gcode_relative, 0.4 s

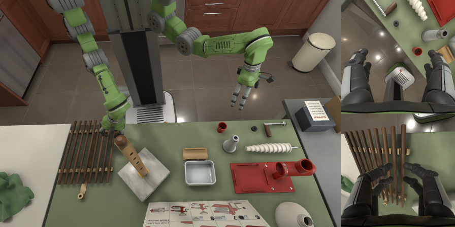R 449 -136 77, -2 -37 -93, 7 92 -37, 21, tips 18 -19 146, 18 18 146, -18 19 147, -18 -19 146. L 402 489 210, 15 13 -98, 71 -71 2, 126, tips 18 74 147, 18 -74 147, -18 -74 147, -18 74 147. Base. Camera 831 125 854, -50 4 -86, 11 99 -2

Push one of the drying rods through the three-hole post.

T1 G91 G1 X-0.6 Y-0.4 Z-3.8 A0.2 B0.2 C0.1 S21.4
